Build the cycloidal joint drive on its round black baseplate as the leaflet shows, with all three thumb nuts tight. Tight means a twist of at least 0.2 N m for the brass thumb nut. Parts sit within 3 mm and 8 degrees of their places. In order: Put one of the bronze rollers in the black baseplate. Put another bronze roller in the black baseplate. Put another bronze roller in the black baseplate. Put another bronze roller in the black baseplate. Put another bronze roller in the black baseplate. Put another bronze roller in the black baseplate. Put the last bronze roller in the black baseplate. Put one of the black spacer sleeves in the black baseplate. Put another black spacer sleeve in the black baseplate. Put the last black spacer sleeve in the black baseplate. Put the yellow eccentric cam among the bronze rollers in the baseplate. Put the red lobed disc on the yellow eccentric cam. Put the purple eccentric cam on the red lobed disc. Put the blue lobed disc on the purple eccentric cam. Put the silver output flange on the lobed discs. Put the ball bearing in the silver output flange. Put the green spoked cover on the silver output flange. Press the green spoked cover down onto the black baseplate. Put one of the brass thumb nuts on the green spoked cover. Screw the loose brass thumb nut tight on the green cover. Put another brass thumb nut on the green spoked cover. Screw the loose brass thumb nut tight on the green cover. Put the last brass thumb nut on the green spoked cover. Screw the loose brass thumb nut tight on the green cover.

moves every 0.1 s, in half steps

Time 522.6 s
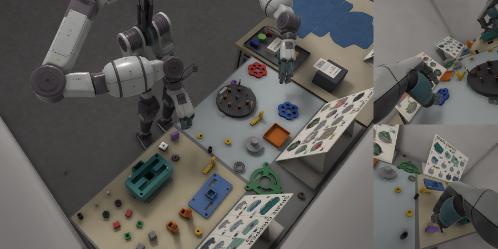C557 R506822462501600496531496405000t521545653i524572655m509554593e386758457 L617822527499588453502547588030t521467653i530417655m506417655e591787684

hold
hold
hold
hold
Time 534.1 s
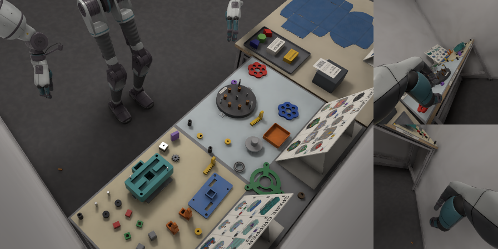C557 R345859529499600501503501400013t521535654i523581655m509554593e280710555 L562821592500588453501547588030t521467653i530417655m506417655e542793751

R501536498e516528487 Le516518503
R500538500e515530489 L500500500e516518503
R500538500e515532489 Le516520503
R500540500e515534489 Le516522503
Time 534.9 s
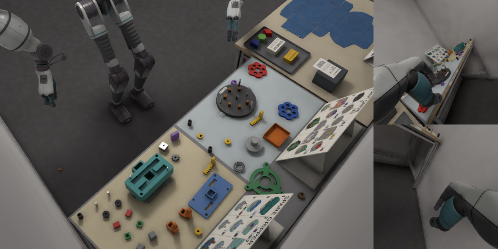C557 R345877529499600501503501400013t521535654i523581655m509554593e286724550 L562821592500588453501547588030t521467653i530417655m506417655e549801752

R501546498e510542488 Le513520500
R500546500e510544488 Le513518500
R500544500e509540489 L500500500e513518500
R500544500e508540491 Le513520500
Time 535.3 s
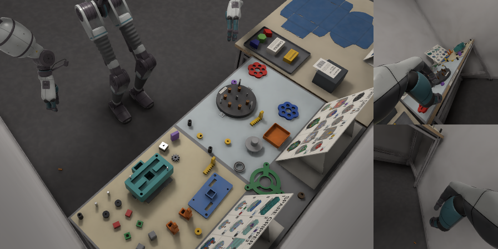C557 R345886529499600501503501400013t521535654i523581655m509554593e288733547 L562821592500588453501547588030t521467653i530417655m506417655e552805751

R500542500e506540492 Le511520499
R500538500498500499500e506536492 Le511518499
R500538500e506536492 Le511518499
R500540500e506540492 Le511518499
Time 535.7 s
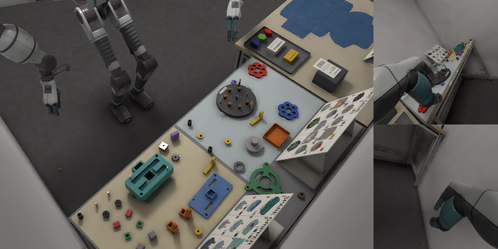C557 R345895529500600500503500400013t521535654i523581655m509554593e289741546 L562821592500588453501547588030t521467653i530417655m506417655e554809751

R501542498e506540492 Le511516499
R501542498e508540491 Le511516499
R500542500e506540492 Le510518498
R500540500e506538492 Le510518498
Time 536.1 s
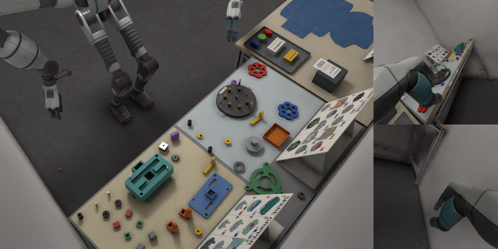C557 R345903528500600500503500400013t521535654i523581655m509554593e290749544 L562821592500588453501547588030t521467653i530417655m506417655e557812751

R500540500e508540491 Le510518498
R500540500e508538491 Le510518498
R500540500e506540492 Le510516498
R501540498e506538492 Le510516498
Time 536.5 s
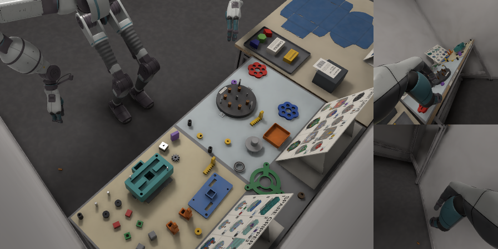C557 R345912528500600500503500400013t521535654i523581655m509554593e292757542 L562821592500588453501547588030t521467653i530417655m506417655e559815750

R500540500e508538491 Le510518498
R500540500e508538491 Le510520498
R500538500e508536491 Le509518495
R500538500e508536491 Le508516496
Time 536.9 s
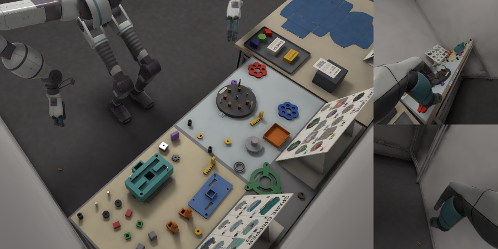C557 R345920528500600500503500400013t521535654i523581655m509554593e293765540 L562821592500588453501547588030t521467653i530417655m506417655e561819749

R500536500e508534491 Le508516496
R501536498e508534494 Le508518496
R500536500e509534492 L502502501e509520495
R500536500e509534492 Le509520495
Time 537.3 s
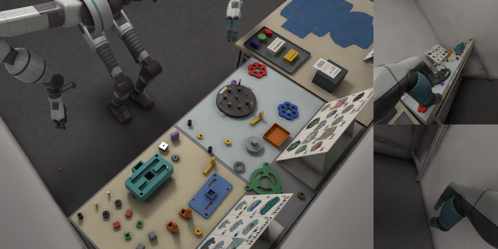C557 R345928528500600500503500400013t521535654i523581655m509554593e295772539 L562821592500588453501547588030t521467653i530417655m506417655e563823748

R500534500e509532492 Le509520495
R500534500e509532492 Le511520493
R500532500e511530493 Le511520493
R500530500e511528493 Le509516495
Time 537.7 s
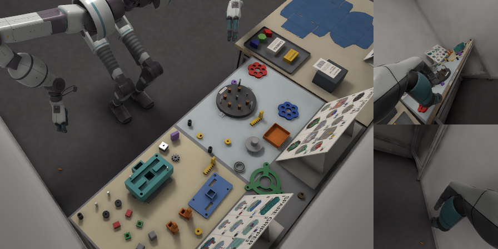C557 R345935528500600500503500400013t521535654i523581655m509554593e297779537 L562821592500588453501547588030t521467653i530417655m506417655e565827747

R500526500e509526492 L501502498e507514495
R500524500e508524494 Le507512495
R500524500e508522494 Le505512497
R500522500e508522494 Le505512497
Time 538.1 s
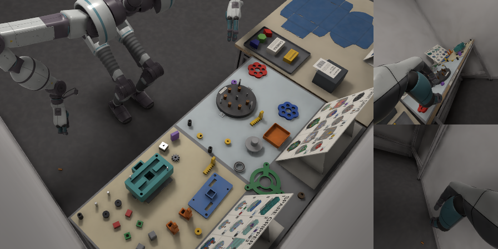C557 R345939528500600500503500400013t521535654i523581655m509554593e299784536 L562821592500588453501547588030t521467653i530417655m506417655e566829746

R500518500e505518494 Le504510498
R500516500e504516495 Le503508497
R500514500e504514495 Le503508497
R500510500e504510495 L500502500e501506498
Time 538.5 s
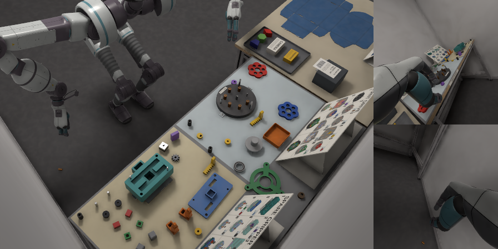C557 R345943528500600500503500400013t521535654i523581655m509554593e300787535 L562821592500588453501547588030t521467653i530417655m506417655e567831745

R500508500e503508497 Le501504498
R500506500e503506500
Re503504500
hold
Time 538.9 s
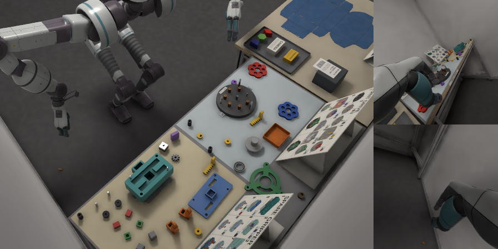C557 R345944528500600500502500400013t521535654i523581655m509554593e300788534 L562822592500588453501547588030t521467653i530417655m506417655e567832745

hold
hold
Ri500501500
Rt500493501i499510502
Rt499477502i498525502
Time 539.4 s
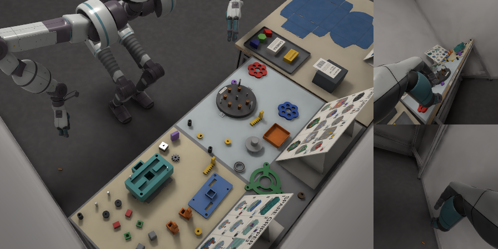C557 R345944528500600500503500400020t521531654i522588656m509554593e300788534 L562822592500588453501547588030t521467653i530417655m506417655e567832745

Rt500462500i499539499
Rt501461497i500536496
Rt501474496
Ri500509498
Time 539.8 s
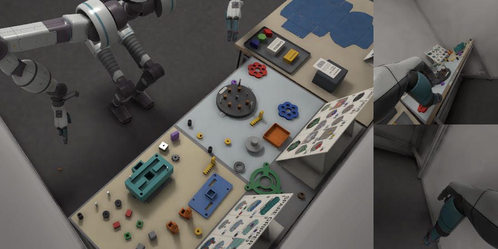C557 R345944528500600500503500400079t522491653i522627654m509554593e300788534 L562822592500588453501547588030t521467653i530417655m506417655e567832745

hold
Rt500498500
hold
hold
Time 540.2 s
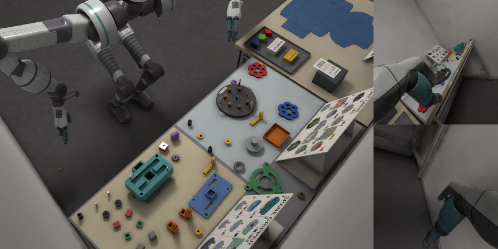C557 R345944528500600500503500400085t521486652i522627653m509554593e300788534 L562822592500588453501547588030t521467653i530417655m506417655e567832745

R494516500t500508502i500497501
R487534500499502502500t500512501i500494501
R480550499t500513501i500491501
R476556498500504503500t500511500i500491500
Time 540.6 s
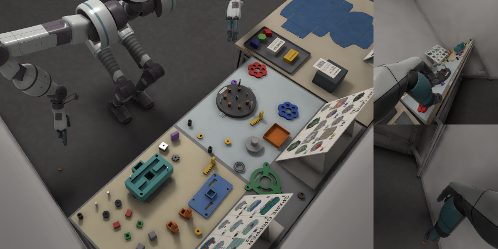C557 R342952528499600499502499400067t522499653i522619655m509554593e300794532 L562822592500588453501547588030t521467653i530417655m506417655e567832745

R472564500500504503500t500510500i500491500
R472570500499504504500t500511500i500490500
R469576500499504504500t500510497i500490499
R466580500499504504500t501510491i500490494
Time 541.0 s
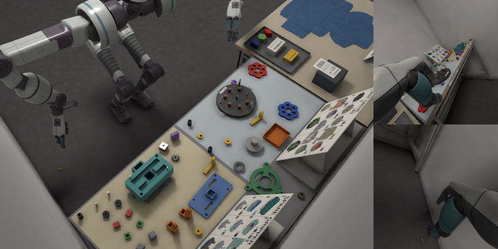C557 R336967528497600499499499400046t522513652i522605654m509554593e300808528 L562822592500588453501547588030t521467653i530417655m506417655e567832745

R463582500499504504500t502510484i501490488
R464584499499506504500t502509484i502491485
R466582497500506506500t501506489i502491487
R467582499500504506500t500507495i502491492
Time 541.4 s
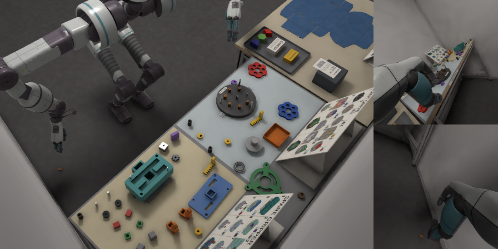C557 R329982528495600499495499400030t524523635i524593638m509554593e301824526 L562822592500588453501547588030t521467653i530417655m506417655e567832745

R466582500499504504500t500509498i502491497
R463584500499504504500t500510499
R464582499499506504500t500506500i500495500
R467582499500506506500t500501500i500496500
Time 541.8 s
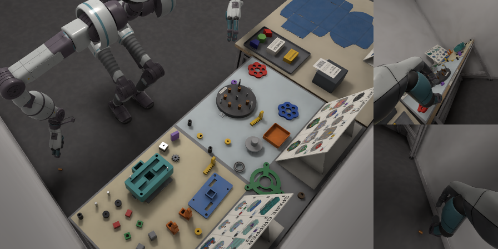C557 R321999528492600499492499400014t524534633i526583635m509554593e303840525 L562822592500588453501547588030t521467653i530417655m506417655e567832745

R466582500500504506500
R464582499499504504500t500501500i500499500e520576504
R464582499499504504500t500499500i500499500e523576504
R467582499500504506500t500501499i500497499m500500498
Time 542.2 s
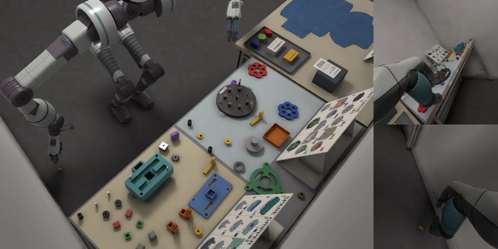C557 R313999527489599500489499401014t524533633i526581635m509554593e307856526 L562822592500588453501547588030t521467653i530417655m506417655e567832745

R467584501500504506500t500501500i500500501m500500501
R472582500499504504500t500502500i500499500m499500500
R477582499499504504500i500502500m500500501
R483580499i500501500
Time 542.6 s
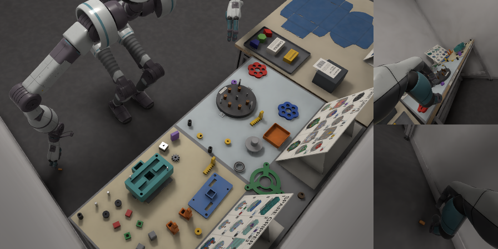C557 R308999527487599500486498401012t524535633i526581635m508554593e311872530 L562822592500588453501547588030t521467653i530417655m506417655e567832745

R490574499500502503500e514566536
R493566499e505558544
R494556500e501550545
R500550500e502544541
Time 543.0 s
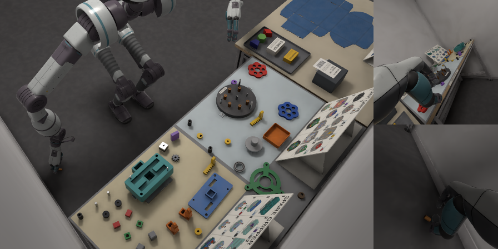C557 R306999527486599501486499401012t524535633i526581635m509554593e313885538 L562822592500588453501547588030t521467653i530417655m506417655e567832745

R501538498e503536531
R500528500e504528524
R500514500
hold
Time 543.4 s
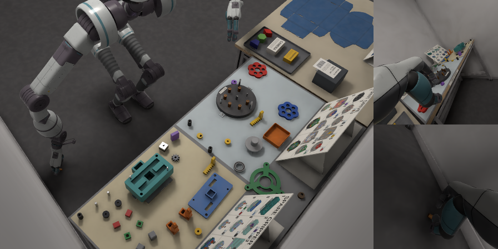C557 R306999527486599500486498401012t524535633i526581635m509554593e314890543 L562822592500588453501547588030t521467653i530417655m506417655e567832745

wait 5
R501498498
hold
hold
hold
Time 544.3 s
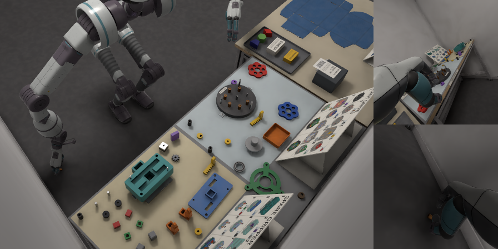C557 R307999527486599500486498401012t524535633i526581635m509554593e314890543 L562822592500588453501547588030t521467653i530417655m506417655e567832745

R504510508
R506518515e499518520
R504524514e499522526
R499522504e501522524
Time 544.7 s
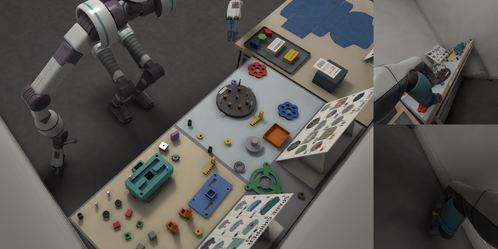C557 R307999529486599501486499401012t524535633i526581635m509554593e314893547 L562822592500588453501547588030t521467653i530417655m506417655e567832745

R500522500e505522522
R500520500e503520521
R498518499e502516520
R498516499e500514518
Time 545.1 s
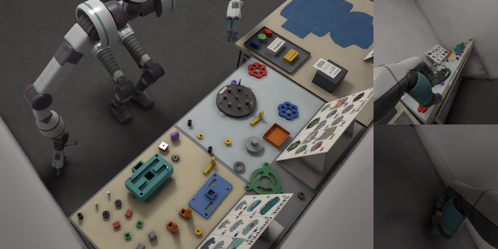C557 R307999529486599501486499401012t524535633i526581635m509554593e315897551 L562822592500588453501547588030t521467653i530417655m506417655e567832745

R497510497e499510517
R497506497e498506514
hold
hold
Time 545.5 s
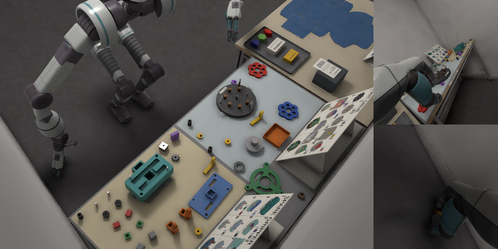C557 R307999529486599500486498401012t524535633i526581635m509554593e314898554 L562822592500588453501547588030t521467653i530417655m506417655e567832745

hold
R498504499
R497506497e498506512
hold
hold
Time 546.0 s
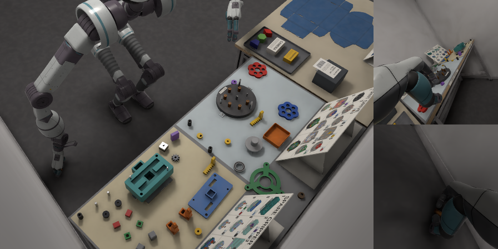C557 R306999528486599500486498401011t524535633i526580634m509554593e314899555 L562822592500588453501547588030t521467653i530417655m506417655e567832745

Ri499502501
hold
Ri499502502
R497504500i499503502
Re497504510
R496504499
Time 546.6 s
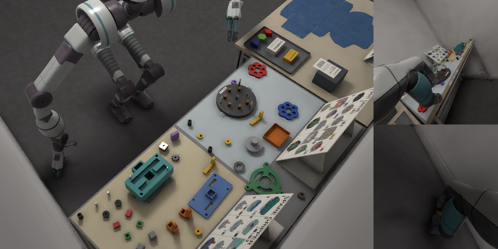C557 R306999528486599500486498401011t524535633i526580634m509554593e314899556 L562822592500588453501547588030t521467653i530417655m506417655e567832745

L498500499
Rt500499501
R497504500i499504503
Rt500501501i499501502
Rt500505500i500497501
Ri500496501
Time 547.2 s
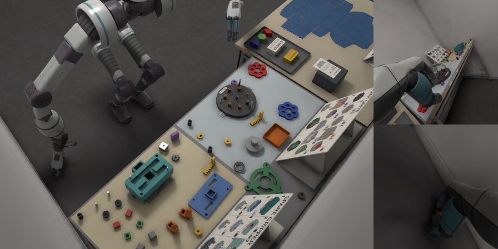C557 R306999528486599500486498401010t524537633i526580635m509554593e313899556 L562822592500588453501547588030t521467653i530417655m506417655e567831745

Ri500496501
Rt500502500i500496501
Rt500502500i500496500
Rt500502500i501495500
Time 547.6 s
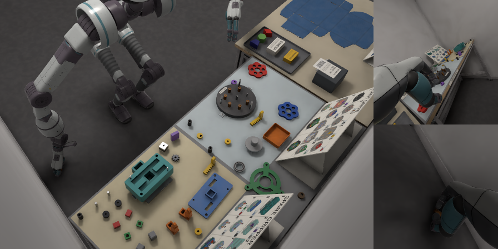C557 R306999528486599500486498401004t524541633i526576635m509554593e313899556 L562822592500588453501547588030t521467653i530417655m506417655e567831745

Rt500503500
Rt500504500i500496501
Rt500499500i500500501
Rt500501499i500499500m500500498
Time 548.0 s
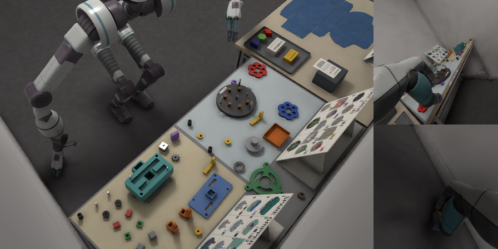C557 R306999528486599500486498401001t524543634i527573635m509554593e313899556 L562822592500588453501547588030t521467653i530417655m506417655e567831745

Rt501502498i501498499m500499496
R500504503t501503498i501497499
R500496503i500497499m500500496
R502484501m500500496
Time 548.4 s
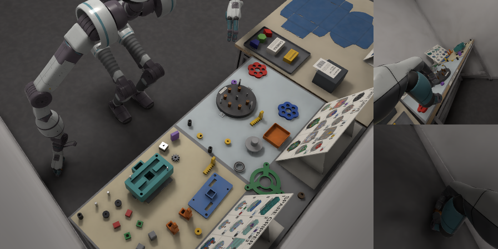C557 R306999529486599500486498401000t524543632i527572634m509554588e313899556 L562822592500588453501547588030t521467653i530417655m506417655e567831745

R501468498m500500496
R500458500m500500496
R498446499500498500500t500502500m500500496
R500436500m500501497
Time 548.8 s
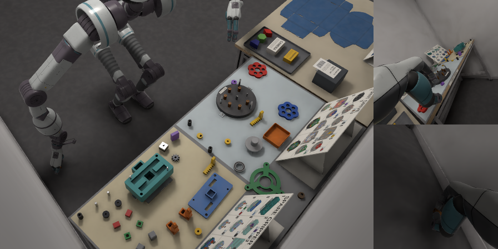C557 R306999529486599500486498401000t524543632i527572634m509554584e308890552 L562822592500588453501547588030t521467653i530417655m506417655e567831745

R507424498
R513416500e475422455
R524408499500496500500e480416449
R534402497500494500500
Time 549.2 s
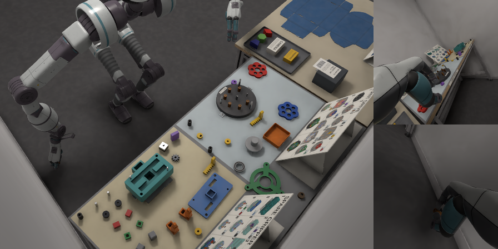C557 R308999528486599500487498401000t524543633i527572634m509555581e303874543 L562822592500588453501547588030t521467653i530417655m506417655e567831745

R542400496501494498500
R549400494501494498500
R554402495501492498500
R555404497501492498500
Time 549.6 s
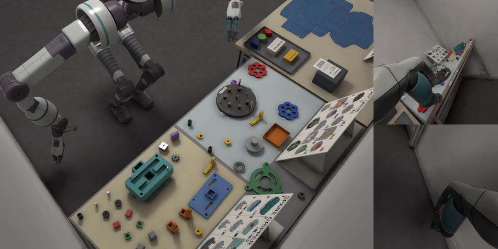C557 R318999527486599499492498400000t524543633i527572634m509555581e300857535 L562822592500588453501547588030t521467653i530417655m506417655e567831745

R555404497501492498500
R556402495500492500500
R556402495500492500500
R555404497501492498500
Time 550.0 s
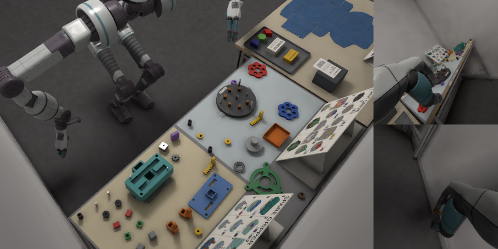C557 R328999527485599498497498400000t524543633i527572634m509555581e301840528 L562822592500588453501547588030t521467653i530417655m506417655e567831745

R552408497501492498500
R551412496500492500500
R545420496500494500500
R539428497501494498500
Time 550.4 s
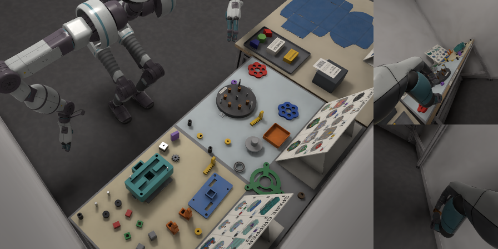C557 R340979526485599498503498400000t524543633i527572634m509555581e303825523 L562822592500588453501547588030t521467653i530417655m506417655e567831745

R534438497
R531448497500496500500e507456495
R525458498500496500500
R520466498
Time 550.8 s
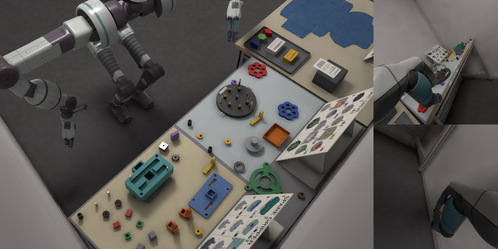C557 R347967525486599497506498400000t524543633i527572634m509555581e305815521 L562822592500588453501547588030t521467653i530417655m506417655e567831745

R510482501
hold
R501500498
hold
hold
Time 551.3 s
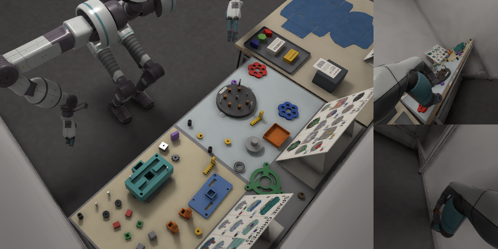C557 R348965525486599497506498400000t524543633i527572634m509555581e306813520 L562822592500588453501547588030t521467653i530417655m506417655e567831745

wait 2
R500498500 L500502500
R500494500
R500492500e499490502 Le497496503
R500490500e496490505 Le496492505
